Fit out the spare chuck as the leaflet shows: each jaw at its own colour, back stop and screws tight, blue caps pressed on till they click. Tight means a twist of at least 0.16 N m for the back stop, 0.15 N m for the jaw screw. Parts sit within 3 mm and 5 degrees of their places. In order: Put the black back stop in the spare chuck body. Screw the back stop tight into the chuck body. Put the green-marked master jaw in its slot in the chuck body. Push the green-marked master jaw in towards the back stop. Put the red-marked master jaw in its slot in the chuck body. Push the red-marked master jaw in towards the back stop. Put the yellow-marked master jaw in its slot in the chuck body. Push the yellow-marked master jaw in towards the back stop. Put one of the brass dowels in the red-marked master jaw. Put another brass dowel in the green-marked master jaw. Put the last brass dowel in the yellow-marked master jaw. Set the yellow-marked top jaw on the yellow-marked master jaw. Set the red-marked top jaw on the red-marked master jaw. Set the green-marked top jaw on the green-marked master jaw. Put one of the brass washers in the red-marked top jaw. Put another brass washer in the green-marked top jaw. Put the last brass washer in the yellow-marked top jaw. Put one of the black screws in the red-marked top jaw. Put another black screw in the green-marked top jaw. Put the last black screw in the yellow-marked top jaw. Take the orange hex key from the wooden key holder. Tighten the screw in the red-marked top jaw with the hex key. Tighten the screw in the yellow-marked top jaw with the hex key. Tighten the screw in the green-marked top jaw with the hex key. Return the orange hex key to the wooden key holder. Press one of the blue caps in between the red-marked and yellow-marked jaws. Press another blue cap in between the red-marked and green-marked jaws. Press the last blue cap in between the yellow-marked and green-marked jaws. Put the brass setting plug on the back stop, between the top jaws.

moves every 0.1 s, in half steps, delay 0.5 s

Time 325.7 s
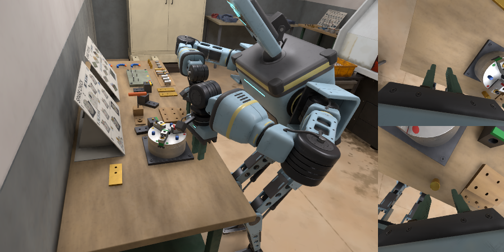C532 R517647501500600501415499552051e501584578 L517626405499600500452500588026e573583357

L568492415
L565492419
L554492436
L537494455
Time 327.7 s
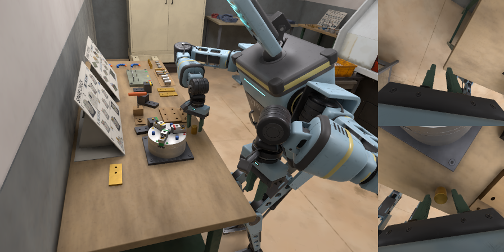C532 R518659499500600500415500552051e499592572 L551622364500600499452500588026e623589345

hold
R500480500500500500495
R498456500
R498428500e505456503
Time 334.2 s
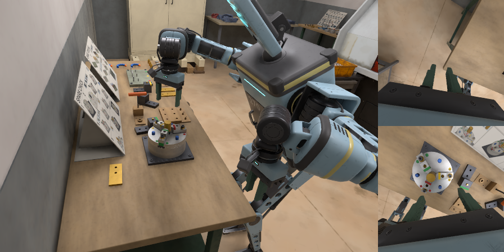C532 R487615478500600500415500552080e499570554 L551622364500600499452500588026e623589345

R504508613e550518599
R506510613e555524592
R504508613e562520587
R504510615
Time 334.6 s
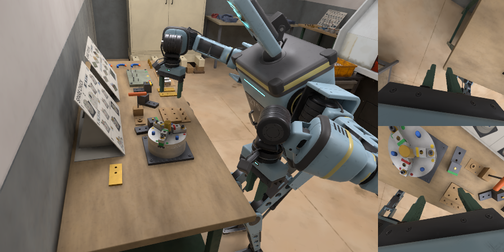C532 R488617503500600499415500552080e503574577 L551622364500600499452500588026e623589345

R504508615
R506510613502500500500
R505510609
R504508603
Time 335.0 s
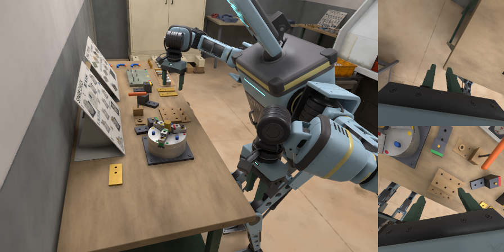C532 R489619527500600499414500552080e514578599 L551622364500600499452500588026e623589345

R503506585
R502504559
R499502531
hold
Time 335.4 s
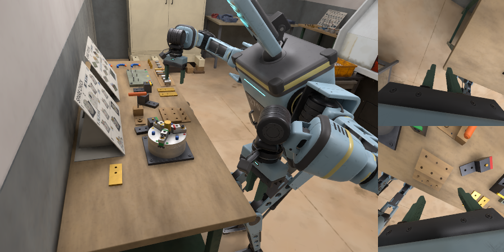C532 R491621552500600499414500552080e530584616 L551622364500600499452500588026e623589345

hold
hold
hold
hold
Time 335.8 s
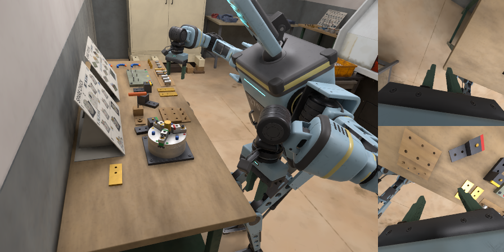C532 R492622569500600499414500552080e542588624 L551622364500600499452500588026e623589345

hold
R500500498
hold
hold
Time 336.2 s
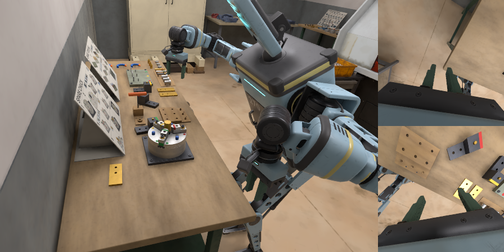C532 R491622571500600500414500552080e543588624 L551622364500600499452500588026e623589345

hold
hold
hold
hold
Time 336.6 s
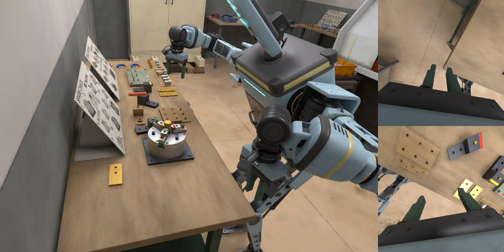C532 R491622571500600500414500552080e543588624 L551622364500600499452500588026e623589345

hold
hold
hold
hold
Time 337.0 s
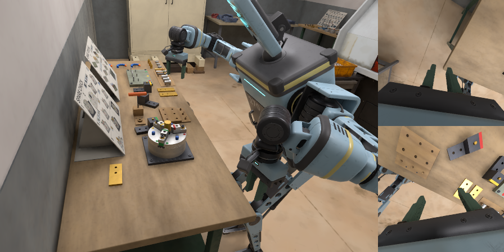C532 R491622571500600500414500552080e543588624 L551622364500600499452500588026e623589345

done
